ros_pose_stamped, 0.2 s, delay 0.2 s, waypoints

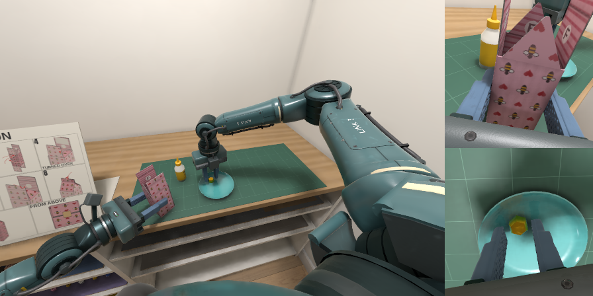R 473 -184 834, 0 0 -100, -5 -100 0, 29. L 443 5 866, 40 -90 -17, -91 -41 0, 51. Base. Camera 107 -41 1251, 72 -38 -59, -47 -89 0
right_pose: {position: {x: 0.4725, y: -0.1843, z: 0.8337}, orientation: {x: -1.000, y: 0.026, z: 0.002, w: 0.001}}
right_gripper: {position: 0.0293}
left_pose: {position: {x: 0.4429, y: 0.0049, z: 0.8662}, orientation: {x: 0.642, y: -0.416, z: 0.540, w: 0.350}}
left_gripper: {position: 0.0512}
base: {forward: 0.0000, left: 0.0000, turn_left: 0.000}

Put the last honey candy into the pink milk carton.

right_pose: {position: {x: 0.4729, y: -0.1844, z: 0.8222}, orientation: {x: -1.000, y: 0.022, z: 0.001, w: 0.001}}
right_gripper: {position: 0.0163}
left_pose: {position: {x: 0.4430, y: 0.0048, z: 0.8656}, orientation: {x: 0.642, y: -0.416, z: 0.540, w: 0.350}}
left_gripper: {position: 0.0497}
base: {forward: -0.0003, left: 0.0003, turn_left: 0.000}
